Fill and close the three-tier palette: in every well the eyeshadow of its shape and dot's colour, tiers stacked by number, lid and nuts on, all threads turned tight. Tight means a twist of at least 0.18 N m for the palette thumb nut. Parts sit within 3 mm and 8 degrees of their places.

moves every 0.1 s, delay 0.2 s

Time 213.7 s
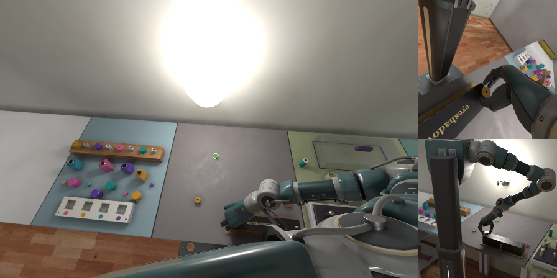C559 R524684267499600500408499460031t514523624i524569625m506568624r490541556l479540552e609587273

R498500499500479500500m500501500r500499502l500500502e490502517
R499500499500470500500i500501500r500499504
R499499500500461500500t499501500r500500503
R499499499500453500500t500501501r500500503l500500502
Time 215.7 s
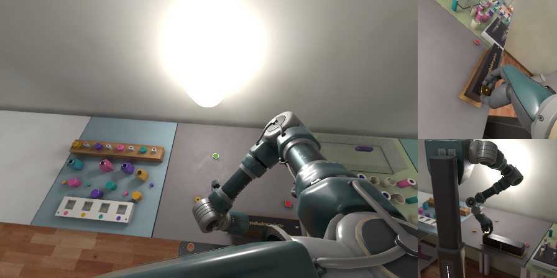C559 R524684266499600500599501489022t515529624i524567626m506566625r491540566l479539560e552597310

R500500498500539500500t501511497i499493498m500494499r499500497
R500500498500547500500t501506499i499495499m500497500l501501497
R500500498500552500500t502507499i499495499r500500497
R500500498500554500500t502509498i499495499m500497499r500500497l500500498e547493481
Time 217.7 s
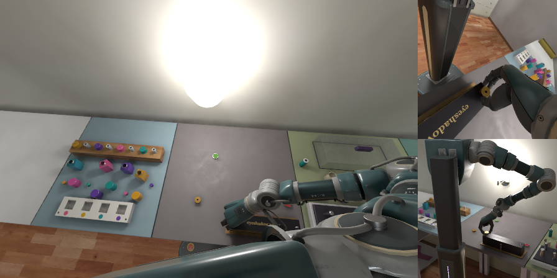C559 R524684267500600500408500461027t512524624i524567625m506566625r490541557l478542551e609587273

R498500498500495500500l500499504
R499500499500488500500t501500500m500502501r500499505l500500503
R499500500500479500500l500500503e491501517
R499500499500471500500r500500504
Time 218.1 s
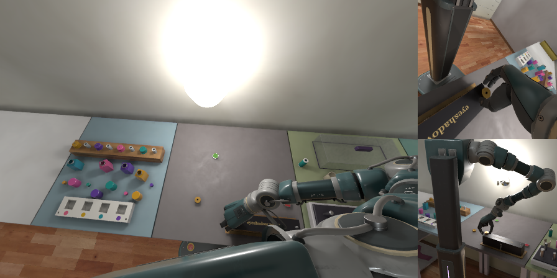C559 R524684267499600500411499454033t516522624i524570625m506570625r490540561l478540555e608587275

R499500499500461500500l500500502
R499500499500453500500r500500502l501499503
R499499499500449500500e467511533
R499499500500447500500l501499501
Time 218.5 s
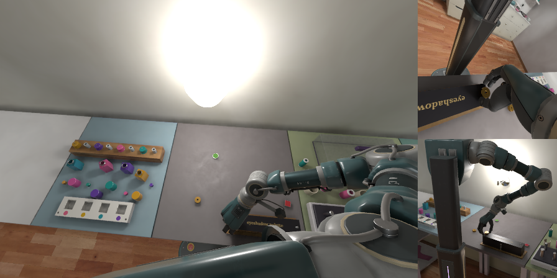C559 R524684266499600500446500416033t515522624i524570625m506571626r490540565l478540558e600590285

R500500499500447500500
R500500499500447500500e456508531
R500500499500447499500
R499500500501446499500
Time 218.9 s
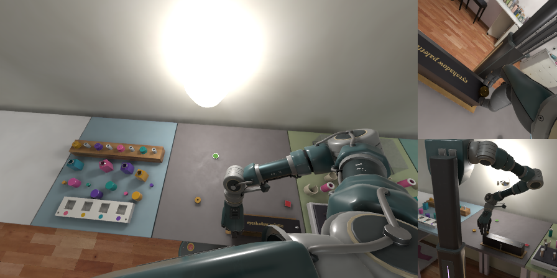C559 R524684266499600500508500400034t515522624i524570625m506571626r490540566l479539559e589594294

R499500500501447500500
R499500499500447500500
R499500499500451499500
R498500499501458499500m500499500
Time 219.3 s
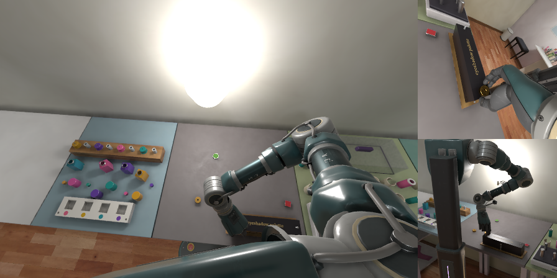C559 R524684266499600500581501441033t515522624i524570625m506571626r490540566l479539559e566597306

R498500500501467500500t500506500i500494500m500493500
R499500499500476500500t500511500i500490500m500492500e478498506
R500500499500490500500i500495500m500494500
R499500499500505500500t500504500i500501500m500495500
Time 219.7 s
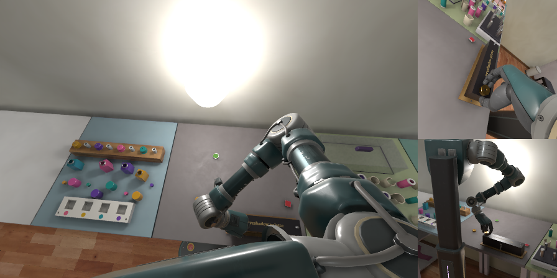C559 R524684266499600500599501487024t515527624i524567626m506566626r490540566l479539559e553598309

R499500499500519500500t500502499i499496499m500498499
R499500499500530500500t501507497i499492498m500495497r500501498l500500498
R500500499500539500500t501508497m500495497r500500497
R499500498500547500500t502509498l501500497
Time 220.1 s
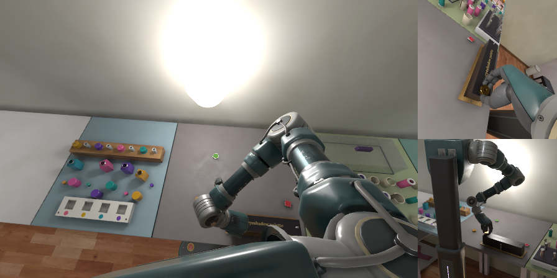C559 R524684266499600500596501473021t514529624i524566626m506564626r490540566l479539559e555597309

R499500498500551499500r500500497
R500500498500553500500t503510498r500500497l501501497
R500500498500553500500r500500497e548491478
R500500497500553500500t503512497r500500497l500500498
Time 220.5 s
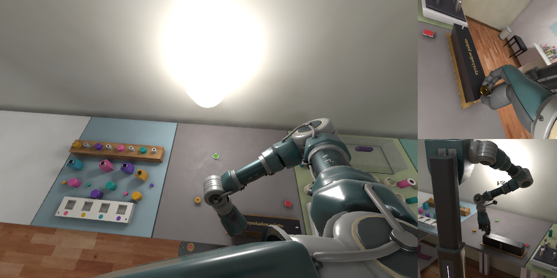C559 R524684266500600500551500414019t514529624i524564625m506562625r490540562l479539556e575596302

R500500497500553500500t503514496i499494498m500496499r500500497l500500498
R500500497500553500500l500500498
R500500496500553500500t504515496r500501498l500501498
R500500495500552500500t504514496e537486467
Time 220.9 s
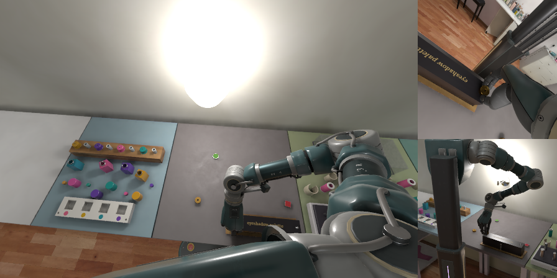C559 R524684267500600500477500403019t514529624i524564625m506562625r491540559l479540553e593593290

R499500495500548500500r499501498l500501499e531486470
R499500496500542500500t504513496e524489473
R499500496500533500500t502506498i499497499m500498499r500501500e518492477
R499500495500525501500t500499500i499500500m500501500r501500501e513494483
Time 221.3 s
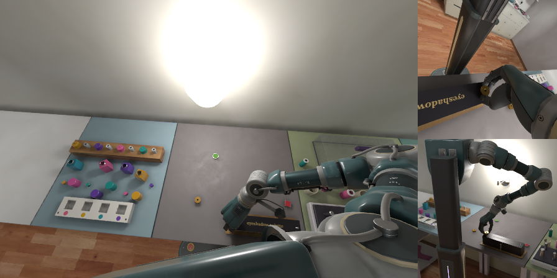C559 R524684267500600500421500439019t514529624i524564625m506562625r490541557l479541552e605588278

R498500495500515501500i500501500
Rt501499500i500502500m500502500
R498500496500501500500t502499500i501503500m500502500
Rt502498500i500504500m500504500
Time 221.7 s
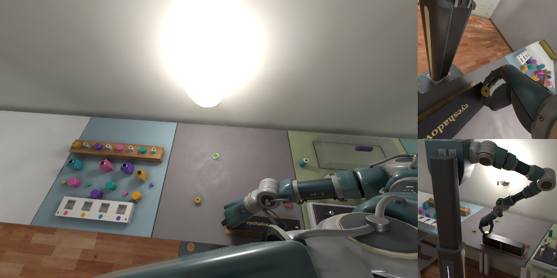C559 R524684267499600500408499460023t512526624i523565625m506563625r491541558l479541552e609586274

Rt503497500i500505500m500506500r499500503l500498502
Rt503497500r499499504l500498506
Rt503498500m500504500
R499499499500495500500t501500500r500498503l500500503
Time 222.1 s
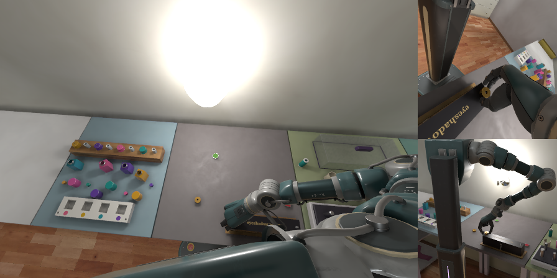C559 R524684267499600500408499460032t514522624i524570625m506569625r490540560l478539554e609586274

R500499499500488500500t500501500r500500502l501500502
R500500500501479500500r500500502
R499500499500471500500r500500502l500500502
R498500499500462500500r500500502l500500502
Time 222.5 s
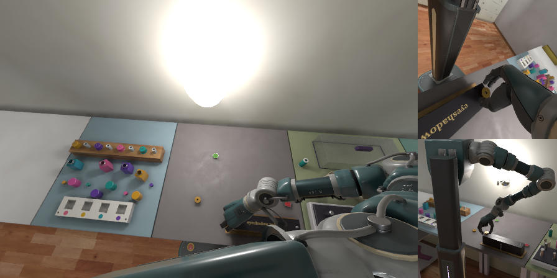C559 R524684267499600500416499446034t515522624i524571625m506571625r490539563l479539558e607587277

R499500499500454500500
R499500499500449500500r500501501e466510534
R500499500500447500500r500501501
R499499500500447500500
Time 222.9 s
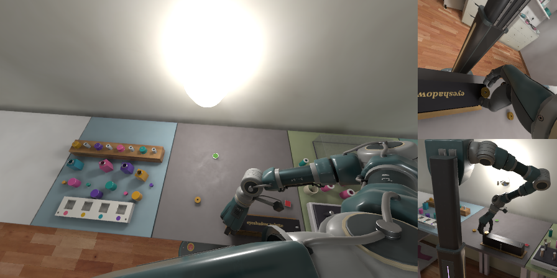C559 R524684266499600500462500408034t515522624i524571625m506571625r490539565l479539560e596591288

R500500499500447499500
R499500499501447499500e454509528
R499500500501447500500
R499500500500447500500
